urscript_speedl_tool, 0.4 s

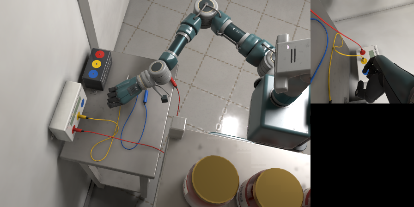R -133 1121 520, -72 68 14, -50 -37 -78, 12, tips 18 27 107, 17 66 108, 7 44 75, -10 40 66, -21 39 59. Base. Camera 1211, 3 91 41, 100 -3 0

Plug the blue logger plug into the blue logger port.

speedl(in_tool([0.007, -0.241, -0.013, 0.95, -0.29, 0.12]), a=5)
rq_move(221)
set_thumb([0.000, 0.000, 0.000])
set_index([0.000, 0.000, 0.000])
set_middle([0.000, 0.000, 0.000])
set_ring([0.000, 0.000, 0.000])
set_little([0.000, 0.000, 0.000])
set_base([0.000, 0.000, 0.000])
